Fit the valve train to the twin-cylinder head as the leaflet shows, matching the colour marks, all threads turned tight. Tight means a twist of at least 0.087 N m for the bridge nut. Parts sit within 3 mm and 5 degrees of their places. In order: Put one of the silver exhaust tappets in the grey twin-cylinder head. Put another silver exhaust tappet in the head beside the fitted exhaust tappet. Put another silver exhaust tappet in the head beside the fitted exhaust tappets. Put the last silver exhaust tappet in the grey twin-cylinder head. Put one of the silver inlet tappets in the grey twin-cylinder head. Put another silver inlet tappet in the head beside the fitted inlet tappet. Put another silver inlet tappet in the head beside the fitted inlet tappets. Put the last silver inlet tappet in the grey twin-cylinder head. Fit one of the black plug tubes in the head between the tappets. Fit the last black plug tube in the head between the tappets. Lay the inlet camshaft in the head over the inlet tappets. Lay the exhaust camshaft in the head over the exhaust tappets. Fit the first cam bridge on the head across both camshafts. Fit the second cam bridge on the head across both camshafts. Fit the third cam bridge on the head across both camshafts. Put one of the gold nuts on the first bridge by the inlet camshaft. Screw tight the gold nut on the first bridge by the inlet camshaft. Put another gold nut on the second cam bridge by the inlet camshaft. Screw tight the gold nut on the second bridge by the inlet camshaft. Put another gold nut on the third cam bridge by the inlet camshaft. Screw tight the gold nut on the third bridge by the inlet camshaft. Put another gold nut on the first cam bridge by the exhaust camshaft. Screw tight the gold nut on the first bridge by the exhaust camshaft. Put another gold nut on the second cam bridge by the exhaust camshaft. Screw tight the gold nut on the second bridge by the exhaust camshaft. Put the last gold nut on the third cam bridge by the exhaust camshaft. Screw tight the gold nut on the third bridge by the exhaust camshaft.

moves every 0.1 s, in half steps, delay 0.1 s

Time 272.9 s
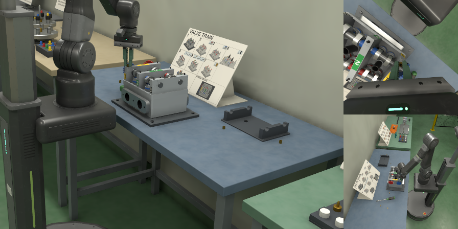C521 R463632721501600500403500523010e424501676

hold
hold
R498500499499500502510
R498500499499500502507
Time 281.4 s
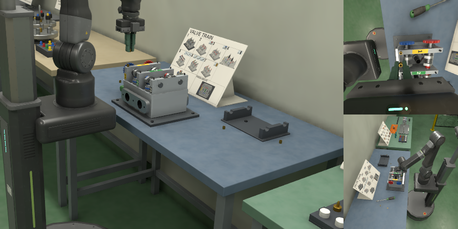C521 R465615716500600500569500572009e416501661

R520502463500414500500
R524506463500414500500
R526510464500412500500
R528514465500412500500
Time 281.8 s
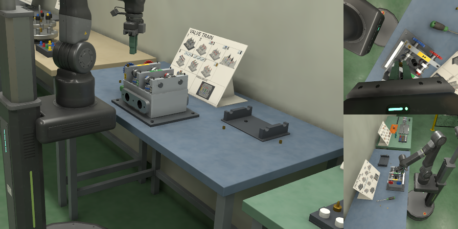C521 R470616708500600500512500599009e416501660

R528520465498414499500
R528534468499424497500
R524544475501438498500
R514538485500464500500
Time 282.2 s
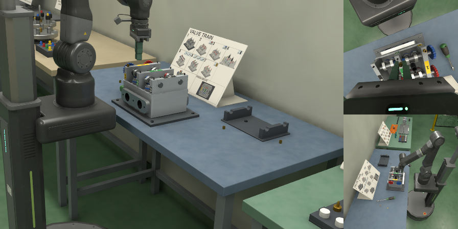C521 R475620702500600500459500591009e418500663

R504528493498486499500
R501516498
R500508500
hold
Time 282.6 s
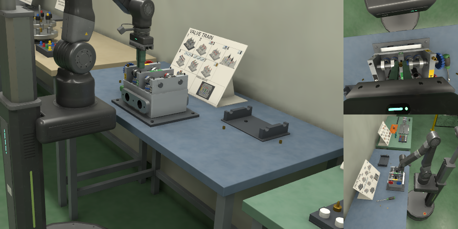C521 R477627700500600500444501583009e423501668

hold
R500500500
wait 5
R499500502
hold
hold
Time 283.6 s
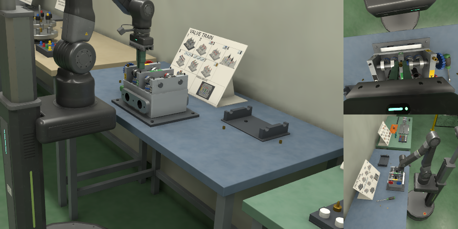C521 R477628700501600500444501583009e423501669

R500500500
hold
R500502500
R500506500502496501500
R500510500502492501500
R500510500
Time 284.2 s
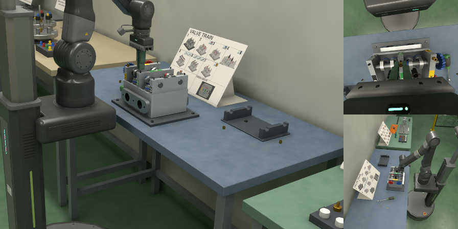C521 R477628700500600500444500583009e424501669

R500508500
R500506500
R500506500
R500504500500498500500
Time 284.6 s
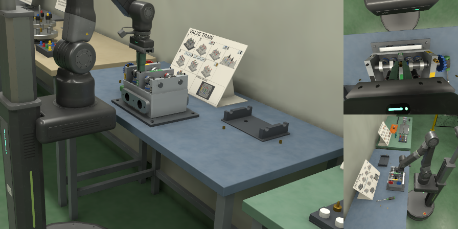C521 R477630700500600500442500581009e425501671

hold
hold
R500502500500550500500
R500502500500598500500
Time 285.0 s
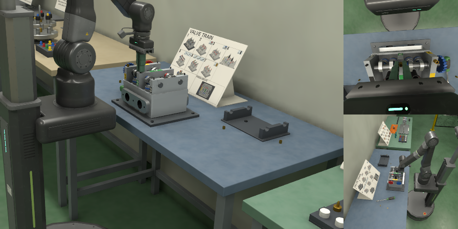C521 R477631700500600500441500581009e426501671

R500502500500614500500
R500502500500616500500
R500502500500618500500
R500502500500618500500
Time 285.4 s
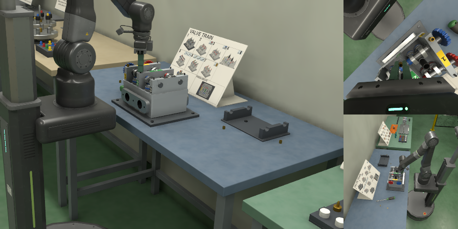C521 R477631700500600500514500599009e425501671

R500502500500618500500
R502502501500618500500
R502502501500618500500
R502502501500618500500
